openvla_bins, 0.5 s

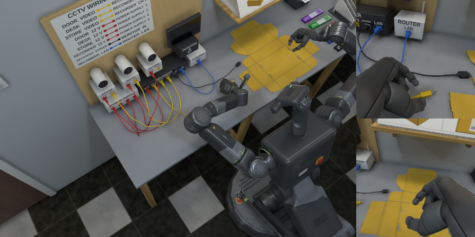R 567 -359 1496, -42 54 73, -33 -84 44, 14, tips 15 26 125, 15 67 125, 6 43 74, -10 40 66, -21 39 60. L 293 -198 1675, 36 -18 91, 86 45 -25, 16, tips 15 -25 125, 15 -68 125, 7 -44 74, -10 -40 66, -21 -39 60. Base. Camera 2246, -3 -45 -89

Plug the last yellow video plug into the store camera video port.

128 128 128 128 128 128 36 128 128 128 128 128 128 128 128 128 128 128 128 128 128 128 133 126 145 124 127 128 6 128 121 128 128 134 128 127 128 128 128 128 128 128 128 127 128 128 128
